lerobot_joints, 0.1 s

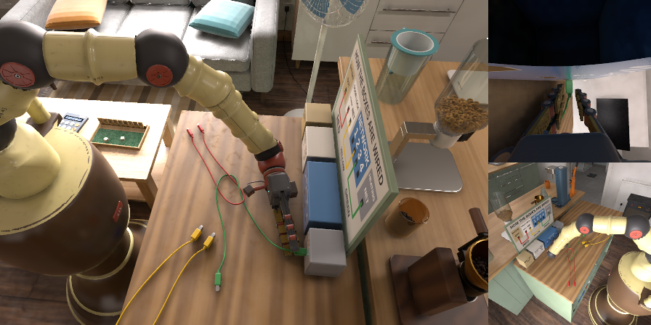R joints -15 50 38 63 -88 86 62, 719 -101 41, 26 -96 -8, 1 -9 100, 24. Torso joints 232. Base. Camera 635 -382 768, -6 58 -81, 100 9 -1
{"j1.pos": -15.0, "j2.pos": 50.5, "j3.pos": 37.6, "j4.pos": 63.1, "j5.pos": -87.7, "j6.pos": 85.7, "j7.pos": 62.4, "grip.pos": 18, "t1.pos": 232.1, "forward.pos": 0.0, "left.pos": 0.0, "turn_left.pos": 0.0}

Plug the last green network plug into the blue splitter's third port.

{"j1.pos": -15.4, "j2.pos": 50.2, "j3.pos": 37.7, "j4.pos": 63.3, "j5.pos": -87.4, "j6.pos": 85.9, "j7.pos": 62.5, "grip.pos": 18, "t1.pos": 232.1, "forward.pos": 0.0, "left.pos": 0.1, "turn_left.pos": 0.0}
